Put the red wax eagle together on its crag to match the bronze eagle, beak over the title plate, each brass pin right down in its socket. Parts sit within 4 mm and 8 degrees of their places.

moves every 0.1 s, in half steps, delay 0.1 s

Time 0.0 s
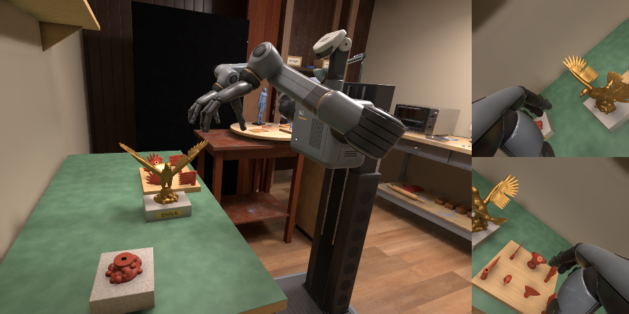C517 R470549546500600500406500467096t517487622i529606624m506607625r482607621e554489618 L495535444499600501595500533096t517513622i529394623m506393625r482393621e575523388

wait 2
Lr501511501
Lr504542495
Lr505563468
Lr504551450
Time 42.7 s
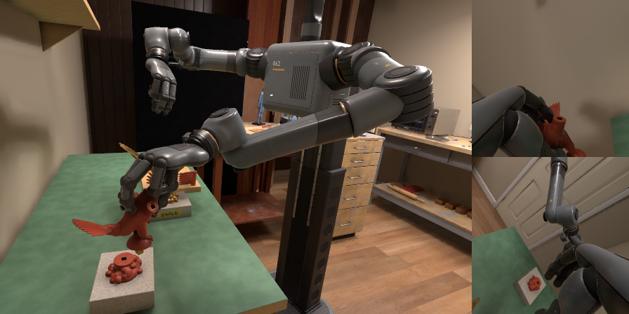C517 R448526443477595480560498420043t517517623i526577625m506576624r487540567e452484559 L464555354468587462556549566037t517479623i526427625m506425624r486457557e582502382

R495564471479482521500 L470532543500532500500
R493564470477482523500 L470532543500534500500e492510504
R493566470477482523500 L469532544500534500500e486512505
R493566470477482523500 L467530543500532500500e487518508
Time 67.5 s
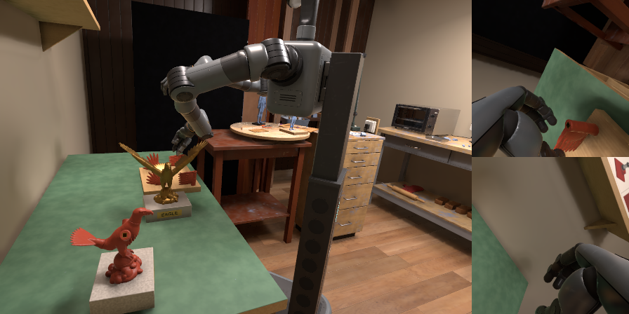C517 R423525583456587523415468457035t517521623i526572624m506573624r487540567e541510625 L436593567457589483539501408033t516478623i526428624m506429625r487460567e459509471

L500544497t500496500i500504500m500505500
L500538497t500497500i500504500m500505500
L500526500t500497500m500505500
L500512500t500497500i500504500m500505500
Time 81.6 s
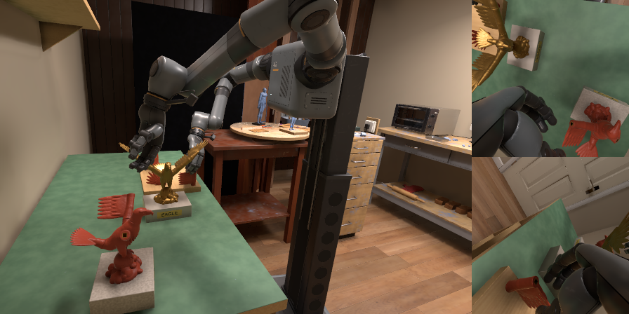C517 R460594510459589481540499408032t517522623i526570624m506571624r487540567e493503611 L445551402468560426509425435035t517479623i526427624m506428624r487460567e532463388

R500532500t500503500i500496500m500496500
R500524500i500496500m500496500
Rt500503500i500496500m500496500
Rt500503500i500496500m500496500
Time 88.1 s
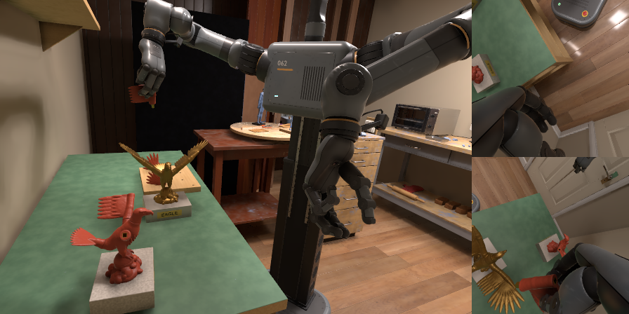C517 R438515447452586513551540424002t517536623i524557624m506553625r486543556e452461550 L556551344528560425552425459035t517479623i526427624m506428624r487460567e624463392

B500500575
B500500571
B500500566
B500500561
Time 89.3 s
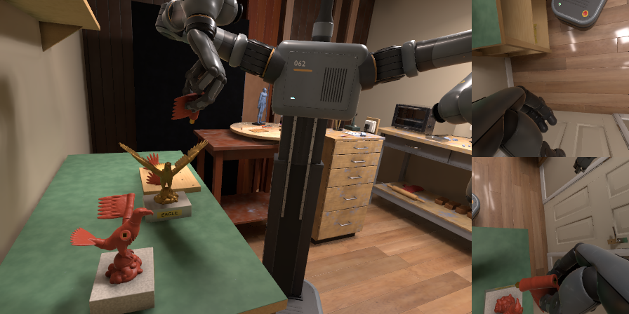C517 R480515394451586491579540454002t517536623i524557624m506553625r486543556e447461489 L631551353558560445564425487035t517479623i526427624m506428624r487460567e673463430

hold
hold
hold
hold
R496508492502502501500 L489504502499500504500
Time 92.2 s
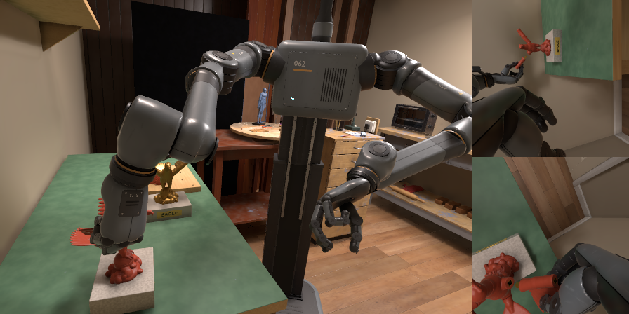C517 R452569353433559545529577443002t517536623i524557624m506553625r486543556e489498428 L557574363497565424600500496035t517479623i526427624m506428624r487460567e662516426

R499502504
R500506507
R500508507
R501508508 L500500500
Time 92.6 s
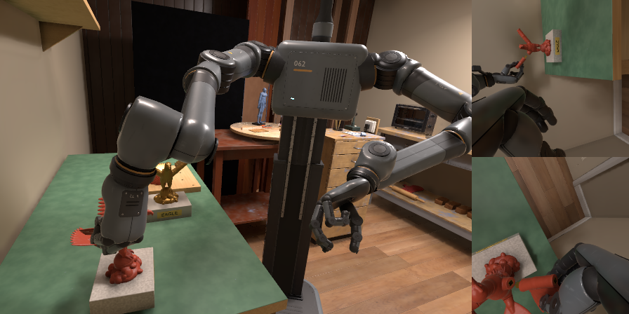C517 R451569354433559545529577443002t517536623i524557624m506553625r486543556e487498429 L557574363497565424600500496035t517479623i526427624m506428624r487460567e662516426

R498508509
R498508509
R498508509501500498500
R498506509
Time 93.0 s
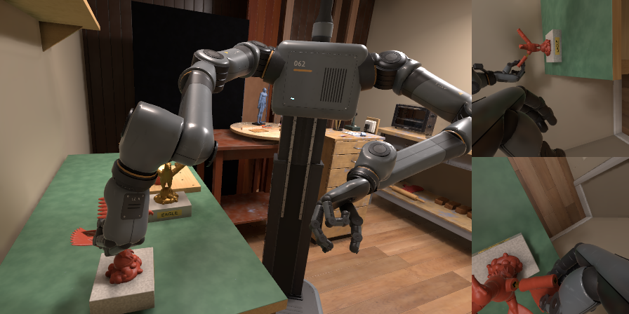C517 R451571355433559545529577443002t517536623i524557624m506553625r486543556e483498430 L557574363497565424600500496035t517479623i526427624m506428624r487460567e662516426

R497506508
R498506506
R500506507
R498504509
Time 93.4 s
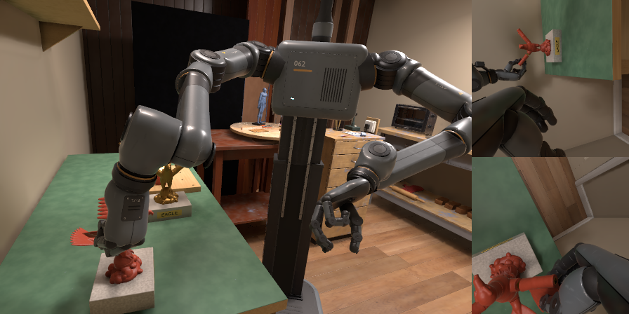C517 R451573357433559545529577443002t517536623i524557624m506553625r486543556e481498432 L557574363497565424600500496035t517479623i526427624m506428624r487460567e662516426

R497506508
R497506508e493494502
hold
R500500503
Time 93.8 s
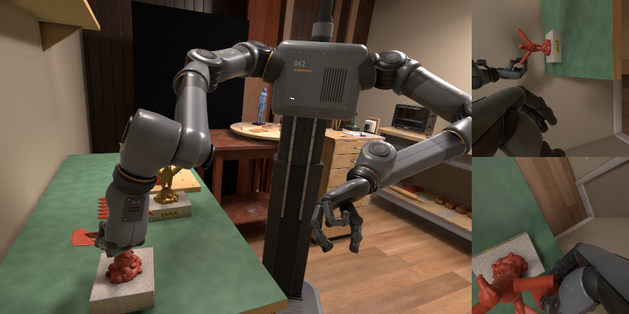C517 R450574359433559545529577443002t517536623i524557624m506553625r486543556e479497433 L557574363497565424600500496035t517479623i526427624m506428624r487460567e662516426

hold
hold
Rt500514495i500493497m500492496
Rt500505499i500498499m500497499
Rt500499500i500501500m500501500
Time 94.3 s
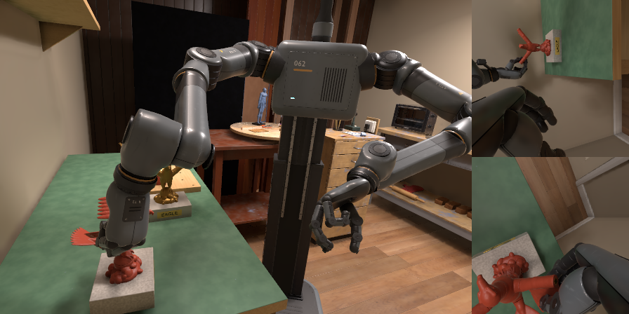C517 R450574359433559545529577443002t517536623i524557624m506553625r486543556e479497433 L557574363497565424600500496035t517479623i526427624m506428624r487460567e662516426

Rt500499500i500501500
Rt500499500i500502500m500502500
Rt500498500i500503500m500502500
Rm500503500
R500500500
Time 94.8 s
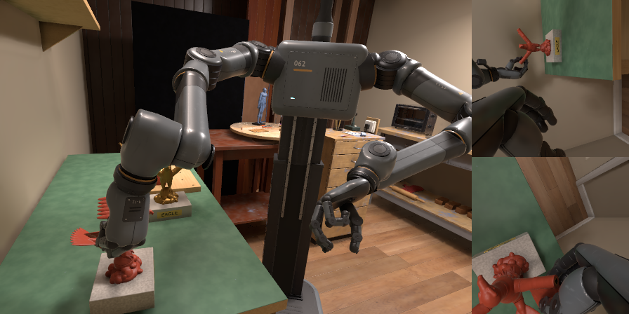C517 R450574359433559545529577443008t516533623i525560624m506555625r486543556e479497433 L557574363497565424600500496035t517479623i526427624m506428624r487460567e662516426

Rt500501500m500501500
Rm500501500r500499501
Rm500504500r500499505
Rr500499505
Rt500499500r500499505
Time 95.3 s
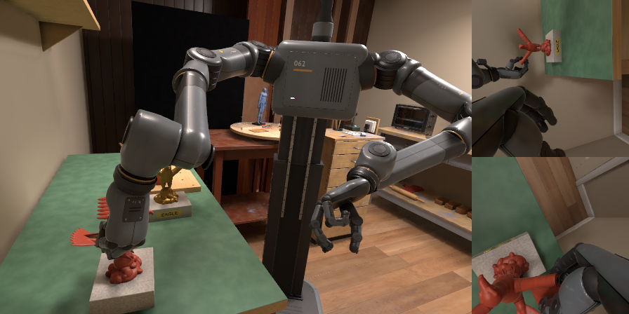C517 R450574359433559545529577443010t517533623i525561624m506559625r487542558e479497433 L557574363497565424600500496035t517479623i526427624m506428624r487460567e662516426

Rr500499505
Rr500499504
Rr500499504
R501498498
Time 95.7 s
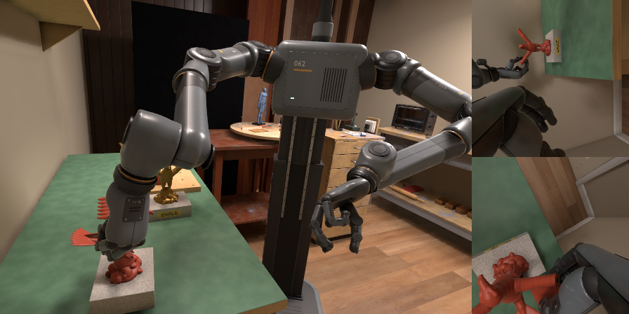C517 R450574359433559545529577443012t516532623i525561624m506561625r487541564e479497433 L557574363497565424600500496035t517479623i526427624m506428624r487460567e662516426

hold
hold
hold
R509492494t500494500i501506500m500506499 L502496501500498500500
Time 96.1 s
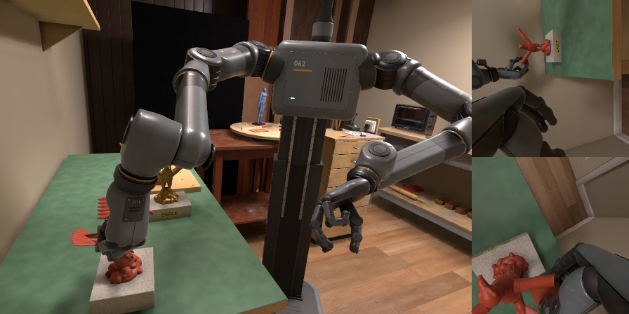C517 R451574359433559545529577443012t516532623i525561624m506561625r487540567e479497433 L557574363497565424600500496035t517479623i526427624m506428624r487460567e662516426

R520482487t500489500i501512500m500511499 L503492500
R533470480m500510500 L503486500502496501500
R542462474 L506484499502494501500
R545460474 L508478499502492501500
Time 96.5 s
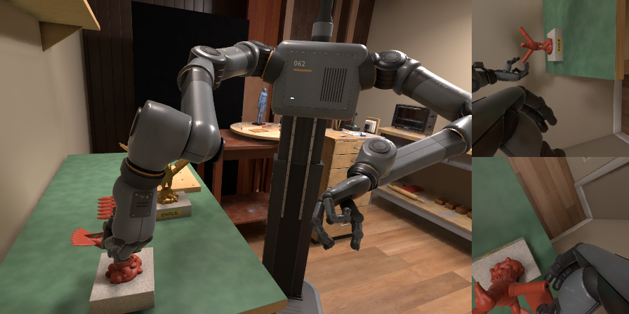C517 R456569355433559545529577443033t516523623i526572624m506571624r487540567e482496431 L557571363498565424600500498035t517479623i526427624m506428624r487460567e663515426

R543462480497498498500 L508474499504490501500
R538466503492498494500 L508470499504488501500
R528468526487496490500 L507468500504488501500
R528468546481494485500e402446563 L508464503504486501500e504472491
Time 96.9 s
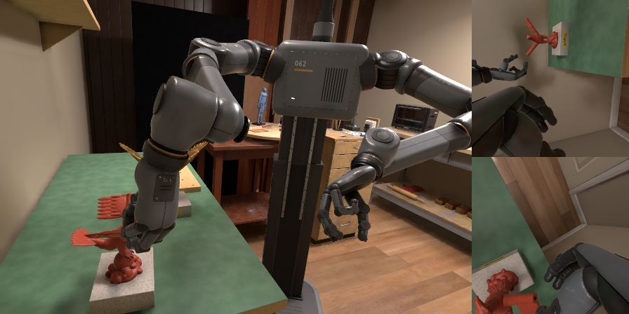C517 R465561353434563542532573440035t516521623i526573624m506572625r487540567e481491430 L560566363504568426600501506035t517479623i526427624m506428624r487460567e664512426

R532464560478494483500 L509460502504486501500e504470491
R539460567475494481500 L510462500506486502500
R542456570474492478500 L513466500507486500500
R543456573474492478500 L511470498504488501500
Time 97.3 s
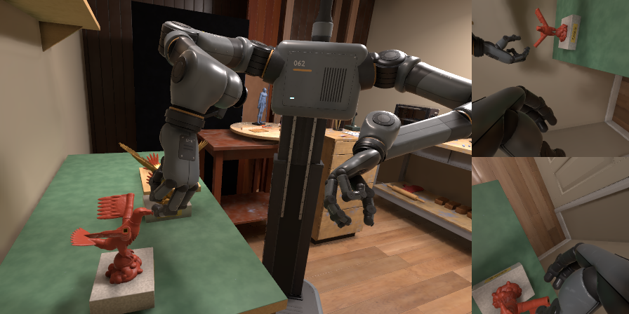C517 R473553365441577525544556430035t516521623i526573624m506572625r487540567e461480447 L562558363511571430599502517035t517479623i526427624m506428624r487460567e665506424

R541458571474492478500 L507474498503490500500
R538464562477492480500 L506478499503492500500
R532470554481494483500 L504482501503494500500
R523478540485496486500 L504488498502494501500
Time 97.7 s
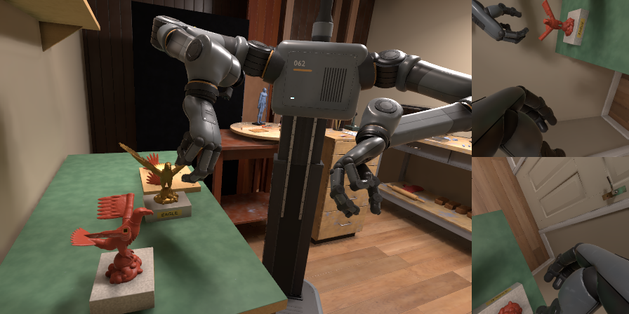C517 R482545379452588505556535425035t516521623i526573624m506572625r487540567e449473468 L564553363515573433597501523035t517479623i526427624m506428624r487460567e665503423

R516486525490498493500 L504490498502496501500
R509494512495500496500
R502498504500500497500
hold
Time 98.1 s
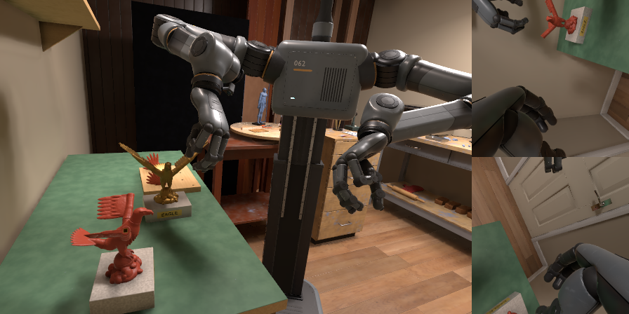C517 R485542383457590498559527423035t516521623i526573624m506572625r487540567e446471477 L564551363516573434597502526035t517479623i526427624m506428624r487460567e666502423

hold
hold
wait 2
B500500496
B500500490
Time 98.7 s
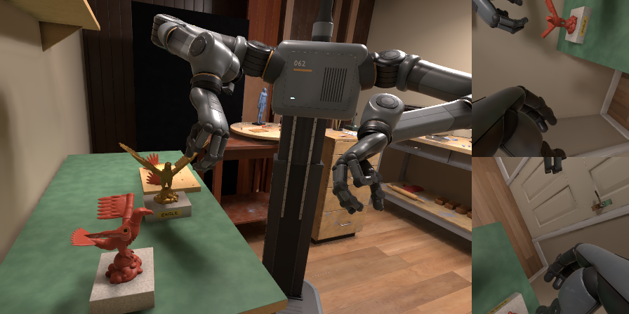C517 R485542383457590499559527424035t516521623i526573624m506572625r487540567e446471477 L564551363516573434597502526035t517479623i526427624m506428624r487460567e666502423

B500500482
B500500475
L496498502 B500500469
R498500503 B500500464
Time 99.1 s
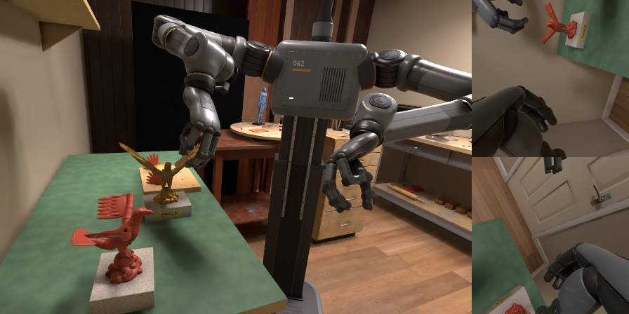C517 R479542388457590501555527421035t516521623i526573624m506572625r487540567e445471483 L558551363513573433598502521035t517479623i526427624m506428624r487460567e661502419

B500500460
L500500500 B500500455
B500500449
R499500502 L499500502 B500500444
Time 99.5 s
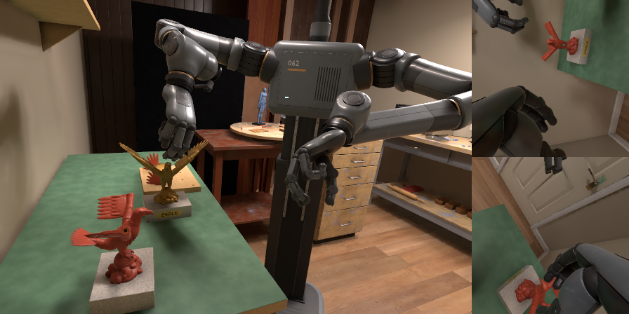C517 R465542400458590506545527415035t516521623i526573624m506572625r487540567e443470499 L540551366505573432600502509035t517479623i526427624m506428624r487460567e650502408

B500500440
B500500436
B500500431
B500500428
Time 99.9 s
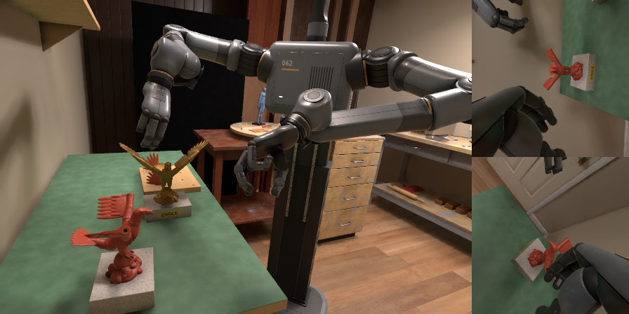C517 R447542422460590514529527408035t516521623i526573624m506572625r487540567e443470523 L514551375493573432600502491035t517479623i526427624m506428624r487460567e630502396

B500500425
R499500502 L499500502 B500500422
B500500420
B500500418
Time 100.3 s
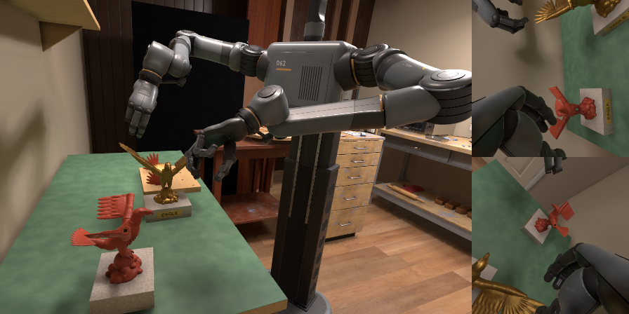C517 R430542452464590523508527404035t516521623i526573624m506572625r487540567e450470552 L485551392478573436595502469035t517479623i526427624m506428624r487460567e603502386

B500500417
B500500415
B500500415
B500500415
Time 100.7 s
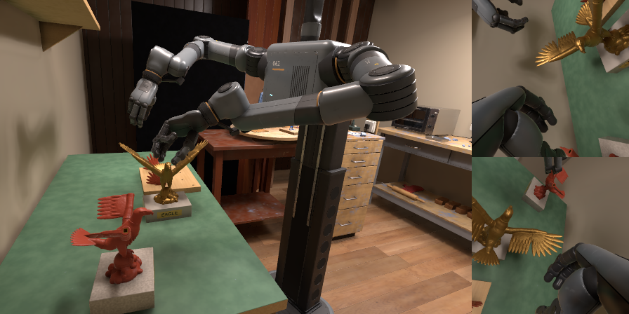C517 R420542490471590531483527405035t516521623i526573624m506572625r487540567e464470582 L458551418462573443584501446035t517479623i526427624m506428624r487460567e571502383

B500500416
B500500417
B500500418
B500500420
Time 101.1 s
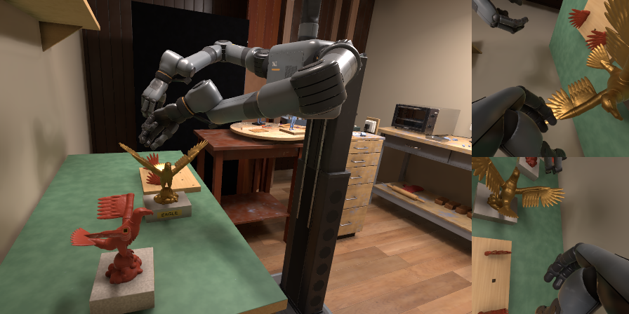C517 R420542530479590537460527413035t516521623i526573624m506572625r487540567e486470607 L439551450449573455567501426035t517479623i526427624m506428624r487460567e538502387

B500500422
B500500425
B500500428
B500500432
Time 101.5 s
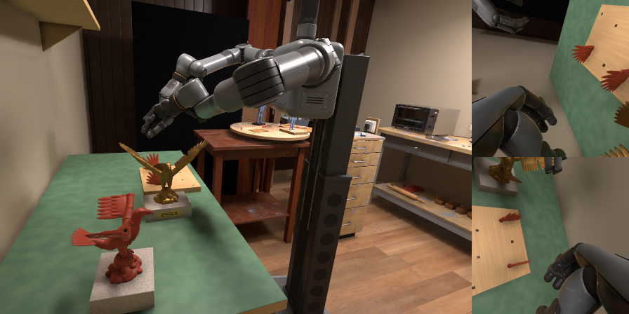C517 R430542566489590541440527425035t516521623i526573624m506572625r487540567e512470625 L428551484440573468548501412035t517479623i526427624m506428624r487460567e510502399

B500500437
B500500441
B500500445
L500498497 B500500450
